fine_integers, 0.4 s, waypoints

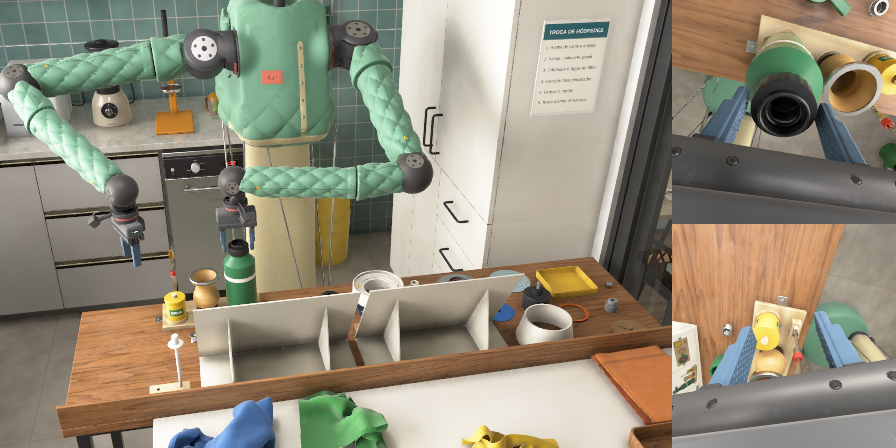R 499 -515 1030, 0 0 -100, -91 -41 0, 60. L 497 -216 1026, 0 0 -100, -2 -100 0, 68. Base. Camera 2303 -352 2081, -85 20 -48, 23 97 1
49935,-51482,103047,-26355,17089,88,6045,49745,-21597,102603,31398,-252,-59,6782,0,0,0

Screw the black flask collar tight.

49983,-51490,103078,-26410,16920,25,6045,49795,-21528,102545,31379,-72,-39,4782,46,-1,0
